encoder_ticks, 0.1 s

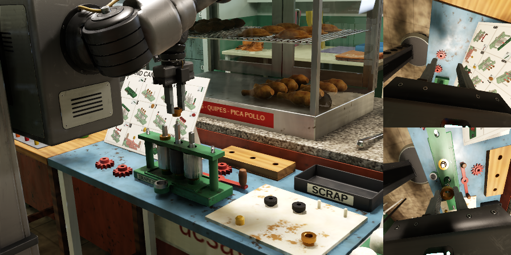R joints 110 6 -104 116 -70 13 111, 415 -45 238, 0 0 -100, 100 -2 0, 30. L joints 120 52 -119 131 -75 11 74, 408 337 241, 0 0 -100, 100 -3 0, 48. Torso joints 803. Base. Camera -442 -908 557, 69 65 -30, 67 -74 -5
3302,2119,859,3373,1249,2193,3312,30,3409,2635,694,3536,1198,2168,2895,48,803,0,0,2048

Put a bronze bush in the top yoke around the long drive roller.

3296,2119,856,3372,1250,2187,3311,1,3409,2635,694,3536,1198,2168,2895,48,803,0,0,2048
